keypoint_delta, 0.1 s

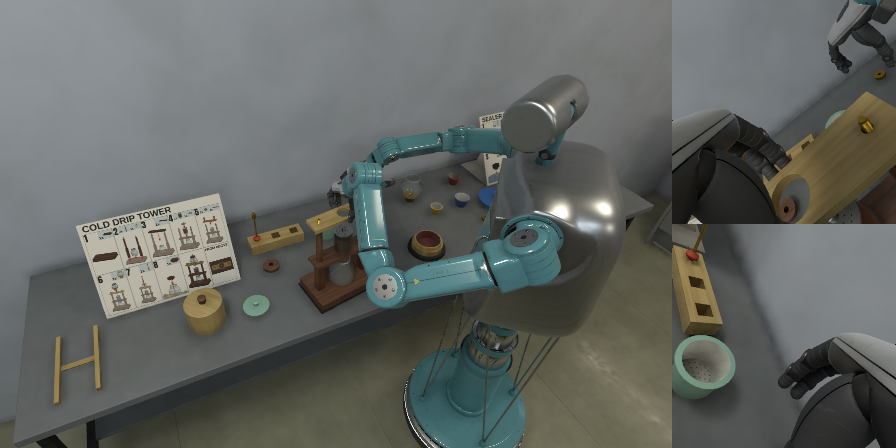R 87 925 1253, 0 100 0, -88 0 47, 74, tips 15 2 125, 21 91 126, 4 91 125. L 36 792 970, -1 100 0, 54 1 -84, 53, tips 15 -12 124, 21 -80 126, 4 -80 125. Base. Camera 1104, 1 65 76, 100 -2 0

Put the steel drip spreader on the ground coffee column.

R499523533482501506519501493t500510500i500489500m500489500 L500501500497500504502500496t500501500i500500500
